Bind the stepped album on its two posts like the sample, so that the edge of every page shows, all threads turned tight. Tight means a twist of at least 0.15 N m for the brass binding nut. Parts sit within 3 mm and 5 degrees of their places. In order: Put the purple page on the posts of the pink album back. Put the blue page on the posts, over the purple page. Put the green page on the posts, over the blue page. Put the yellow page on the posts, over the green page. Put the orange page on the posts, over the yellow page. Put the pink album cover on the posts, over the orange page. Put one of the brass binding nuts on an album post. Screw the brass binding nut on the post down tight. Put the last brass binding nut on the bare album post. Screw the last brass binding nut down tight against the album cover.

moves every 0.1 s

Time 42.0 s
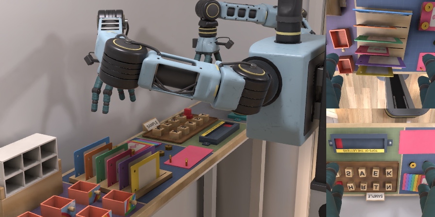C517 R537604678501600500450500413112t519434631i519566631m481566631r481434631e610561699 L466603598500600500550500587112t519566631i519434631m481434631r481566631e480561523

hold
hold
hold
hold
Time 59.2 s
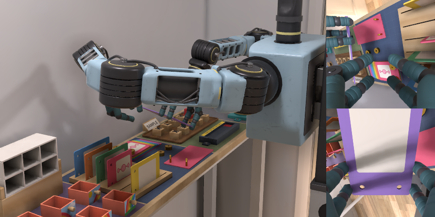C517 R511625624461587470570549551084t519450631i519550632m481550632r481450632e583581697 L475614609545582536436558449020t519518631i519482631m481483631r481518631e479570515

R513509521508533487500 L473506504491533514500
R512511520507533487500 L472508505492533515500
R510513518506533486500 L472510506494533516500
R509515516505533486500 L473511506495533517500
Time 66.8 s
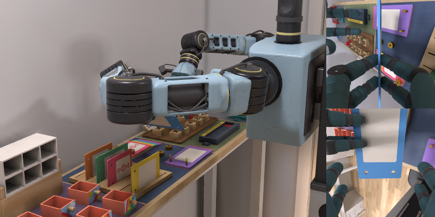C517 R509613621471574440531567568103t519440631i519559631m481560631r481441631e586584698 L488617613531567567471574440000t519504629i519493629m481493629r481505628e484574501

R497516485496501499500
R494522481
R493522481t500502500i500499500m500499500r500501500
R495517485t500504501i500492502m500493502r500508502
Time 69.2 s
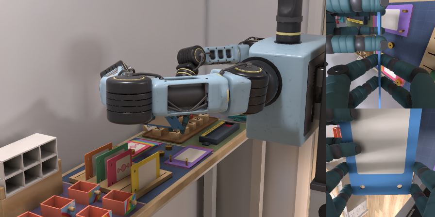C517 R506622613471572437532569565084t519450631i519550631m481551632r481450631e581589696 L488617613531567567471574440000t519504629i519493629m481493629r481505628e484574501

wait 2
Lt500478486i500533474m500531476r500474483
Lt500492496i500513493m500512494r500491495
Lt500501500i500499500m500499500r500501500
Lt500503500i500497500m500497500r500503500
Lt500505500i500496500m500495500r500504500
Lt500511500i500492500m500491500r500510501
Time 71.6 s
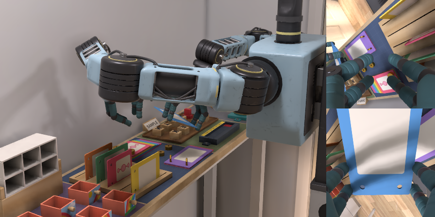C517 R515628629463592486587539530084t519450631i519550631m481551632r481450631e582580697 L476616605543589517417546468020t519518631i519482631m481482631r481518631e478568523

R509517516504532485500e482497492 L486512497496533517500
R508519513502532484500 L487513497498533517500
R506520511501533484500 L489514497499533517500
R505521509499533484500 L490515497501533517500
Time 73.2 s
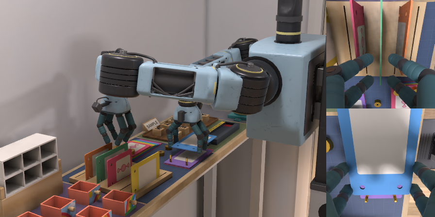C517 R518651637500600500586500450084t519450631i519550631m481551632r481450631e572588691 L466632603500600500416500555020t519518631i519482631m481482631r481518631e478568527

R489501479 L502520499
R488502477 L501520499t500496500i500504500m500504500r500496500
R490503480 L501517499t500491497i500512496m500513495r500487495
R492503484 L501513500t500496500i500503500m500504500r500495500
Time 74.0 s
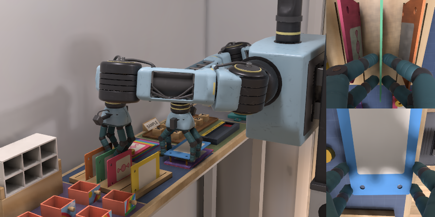C517 R513653627501600501586500450084t519450631i519550631m481551632r481450631e562590684 L466641603500600500416500555004t519509631i519489631m481491631r481509631e478572528

R501505500 Lt500494500i500505500m500505500r500495500
R501505500 Li500505500m500501500
Lt500494497i500509496m500511495r500490495
Lt500482489i500527483m500529482r500472482
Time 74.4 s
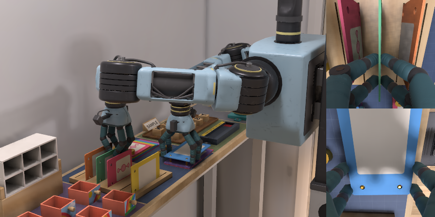C517 R513655627501600501586500449084t519450631i519550631m481551632r481450631e562591684 L466641602500600500416500555000t519506632i519491632m481491632r481507631e478572528

Lt500472479i500540466m500542465r500460466
Lt500470477i500542461m500544460r500458461
Lt500471478m500543460r500459461
L501498500
R501501501 L501490500
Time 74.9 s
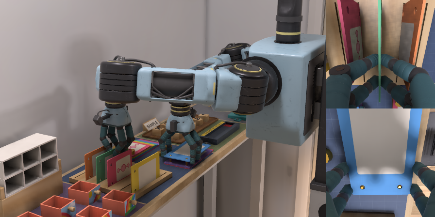C517 R513655627500600501586500450084t519450631i519550631m481551632r481450631e562591684 L466641602500600500416500555000t519504630i519493630m481493631r481505630e478572528

R501503501 L501480500
R502506501 L501468500
R502508500 L502459500
R501508500 L502453500
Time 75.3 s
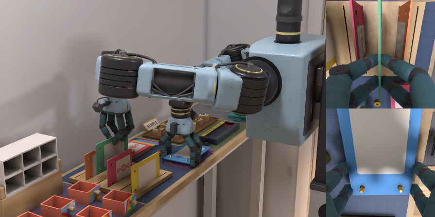C517 R513657628500600501586500449084t519450631i519550631m481551632r481450631e563592684 L466630602499600500416499555000t519504630i519493630m481493631r481505630e478568527

R501507500t500511501i500482501m500484501r500518501 L503452500500499500500
R501506500t500504501i500494501m500495501r500506501 L504455501499497499500
Rt500499500i500501500m500501500r500498500 L505460503498494497500e503484509
Rt500496500i500503500m500503500r500496500 L506470503497488494500e503485512
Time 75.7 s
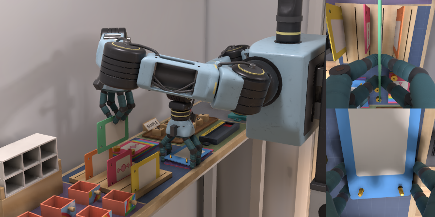C517 R513659628500600501586500450087t519449632i519552631m481552632r481449632e563593684 L468615603501600499414502551000t519504630i519493630m481493631r481505630e479562527

Rt500496500i500504500m500504500r500495500 L505480503496482491500e502491513
R501498500t500497500r500497500 L505487503496478490500
R501495500t500495500i500505500m500505500r500494500 L505491503496476489500
R501484500500500501500t500495500m500505500 L506492503497476489500
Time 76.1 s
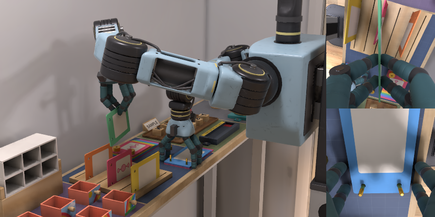C517 R513658628500600501586500450095t519445632i519556631m481556632r481445632e563593684 L469610604512599497406513530000t519504630i519493630m481493631r481505630e480560531

R501474500500499501500i500504500m500503500 L507494503497476488500
R501465499501491504500r500498500 L508495503498476488500
R502461498503482507500 L509497503499476488500
R502460498504474511500 L509499503500476488500
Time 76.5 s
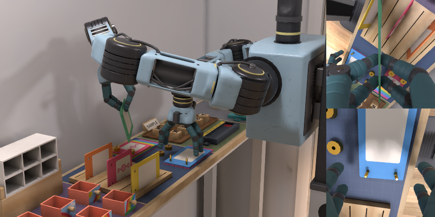C517 R513648628496600502590504457103t519441632i519560631m481559632r481441632e563588686 L472608605527596500404527502000t519504630i519493630m481493631r481505630e479561532

R502461498504469513500 L509501503501476489500
R501463498503467514500e513478512 L510502504502476489500
R501464498502466515500 L511504504503476489500
R501465498501467515500 L512505504504476488500
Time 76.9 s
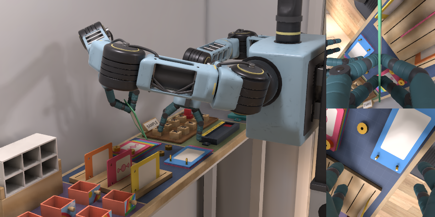C517 R513633627476597500597524499103t519441632i519560631m481559632r481441632e567580690 L476609607540591513413542472000t519504630i519493630m481493631r481505630e479563528

R500465497499467514500 L513506505505476489500
R499467497497467514500 L514506505506476489500
R499469497496466514500 L514507505506476490500
R499472497494466514500 L514508504507476490500t500472479m500543459r500459462
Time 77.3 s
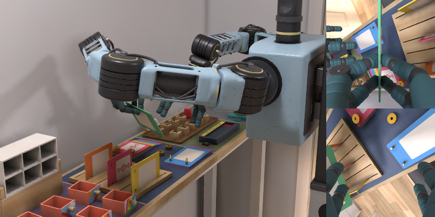C517 R512622626463592485585540535103t519441632i519560631m481559632r481441632e576577695 L480612609544584531430554453000t519504630i519493630m481493631r481505630e479567520

R498474496493467513500 L514508505507476490500
R498478496492467512500 L514509504508476491500
R497482496491467511500 L514509504509476492500
R496487495489466511500 L514509504510476492500
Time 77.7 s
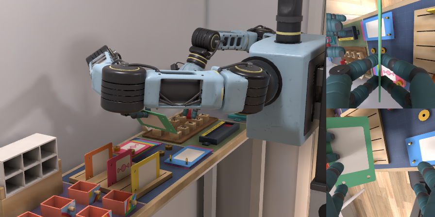C517 R511614624462584461558555560103t519441632i519560631m481559632r481441632e585579698 L484615612541576551452565441000t519504630i519493630m481493631r481505630e481571510

R496491495488467510500 L513508504510477493500
R497496495490473507500 L511506503509481495500
R497499496492480505500 L508504502507486496500
R498501497 L505501501504492498500
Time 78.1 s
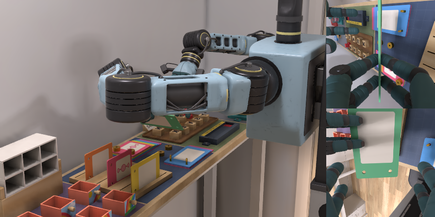C517 R509613622470575441534566567103t519441632i519560631m481559632r481441632e587584698 L488617613532567566470574440000t519504630i519493630m481493631r481505630e484574502

R500501498498495502500 L503501500
hold
hold
R501499500500500500500 L501499499500500500500
hold
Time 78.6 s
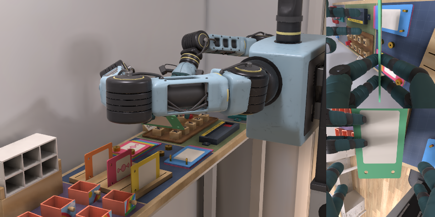C517 R509613621471574439531567567103t519441632i519560631m481559632r481441632e587585698 L488617613531567567471574440000t519504630i519493630m481493631r481505630e484574501

hold
R499508491499500500500
R497516484497501500500
R494522479 L501500500
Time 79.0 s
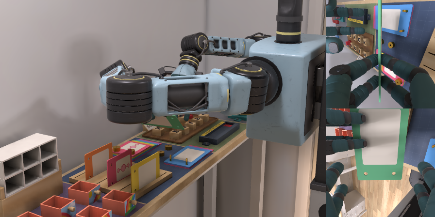C517 R509615619471573439531568566103t519441632i519560631m481559632r481441632e586586698 L488617613531567567472574439000t519504630i519493630m481493631r481505630e484574501

R493522480t500502500i500497500m500498500r500502500
R495517484t500503500i500494501m500495501r500505501
R497512489500500500500t500502499i500498499m500498499r500502499e492502497
Rt500504501i500493501m500494501r500507501
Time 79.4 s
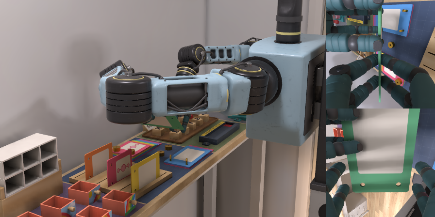C517 R506622613471573438532569565096t519443631i519556632m481556632r481444632e581589696 L488617613532567567472574440000t519504630i519493630m481493631r481505630e484574501

Rt500499500i500501500m500502500r500499500
Rt500499500i500502500m500502500r500498500
Rt500503499i500498499m500497499r500502499
Rt500508499i500497499m500492499r500506499
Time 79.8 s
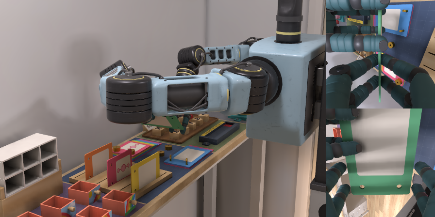C517 R506622613471573438532569565095t519444631i519555632m481556632r481444632e581589696 L488617613532567567472574440000t519504630i519493630m481493631r481505630e484574501

Rt500504499m500492499r500503499
Rt500502500i500496500m500497500r500504500 Lt500473480i500542461
Rt500504501m500497501
Rt500510501i500488501m500488501r500513501
Rt500516501i500479501m500478501r500522501
Rt500517500i500476500m500475500r500524500
Ri500476500
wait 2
Lt500485492i500525484m500526484r500476485
Lt500499500i500499500m500501500r500501500
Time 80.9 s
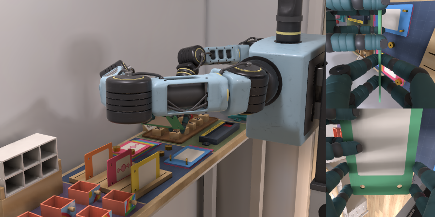C517 R506622613471573438532569565084t519450631i519551631m481551632r481450631e581589696 L488617613531567567472574440000t519505630i519493630m481493631r481505630e484574501

Lt500502500i500498500m500498500r500502500
Lt500504500i500496500m500496500r500504500
Lt500510500i500491500m500491500r500510500
Lt500511500i500490500m500490499r500511500
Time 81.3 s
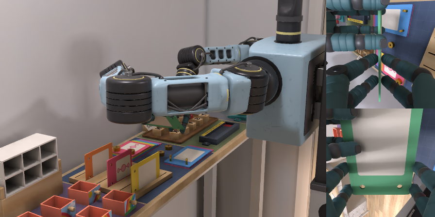C517 R506622613471573438532569565084t519450631i519551631m481551631r481450631e581589696 L488617613532567567472574440006t519510630i519488631m481488631r481510631e484574501

Li500494500m500493499r500508500
Lt500503501m500497500
hold
hold
L500497498
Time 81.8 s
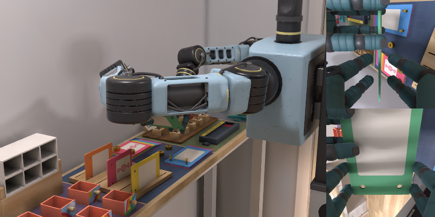C517 R506622613471573438532569565084t519450631i519551631m481551631r481450631e581589696 L488617613532567567472574440020t519518631i519482631m481482631r481518631e484574501

L498493494
R502500502501503500500 L497490489499502501500
R505500506503507499500 L497489485498505501500
R509500512506515496500 L498491484495512503500
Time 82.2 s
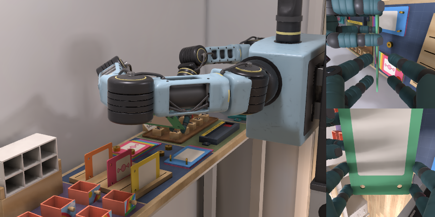C517 R507622614469574441536567565084t519450631i519551631m481551631r481450631e582588696 L486614609533568565469573439020t519518631i519482631m481482631r481518631e485573499

R511501516509523494500 L499494485491521506500e494490514
R512502520511529492500 L501497486488528508500
R513504521511532491500 L502500485487532510500
R513506522511533489500 L503502484488533511500
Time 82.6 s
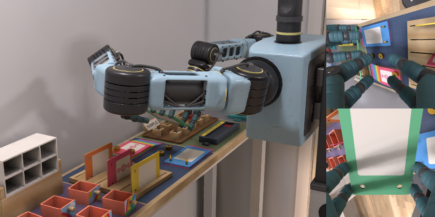C517 R511624621460584462563555555084t519450631i519551631m481551631r481450631e585584698 L486614604543579543444561445020t519518631i519482631m481482631r481518631e483570504

R513508521510533488500 L505504483489534513500
R512510520509532487500 L506506483491534514500
R511512519507532486500 L507508483492534515500
R510514518506533485500 L507510483493533515500
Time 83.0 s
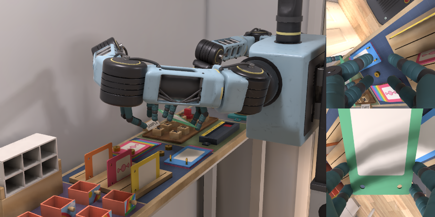C517 R514628629464592486587539530084t519450631i519551631m481551631r481450631e582581697 L488616597541589517417545468020t519518631i519482631m481482631r481518631e481568512

R509516516504533485500e482498492 L507511483494533516500
R508518514503533485500e483499493 L507513484496533516500
R507519512502533485500 L508514484498533516500
R506521510500532484500 L508515485500533516500
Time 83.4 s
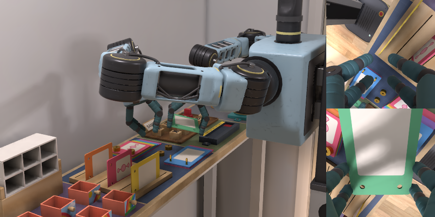C517 R517633634477597499597523499084t519450631i519551631m481551631r481450631e577581695 L490620592529596501404529498020t519518631i519482631m481482631r481518631e480566515

R505522509498532484500 L507515486502533516500
R504524507497531485500 L506516488503533516500
R503527505496530487500 L506517490504533516500e502498494
R502528504497524490500 L505517492505528513500e502501492
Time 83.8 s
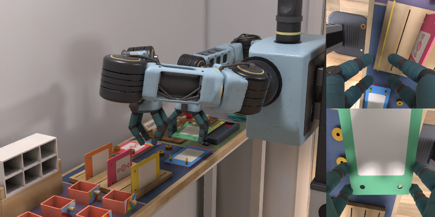C517 R519643637497600501591503458084t519450631i519551631m481551631r481450631e573585693 L491627587507600497409507541020t519518631i519482631m481482631r481518631e480566513

R502529502498514494500 L504516495504521510500
R502523501 L503512497503513505500
R501514500 L502507498
hold
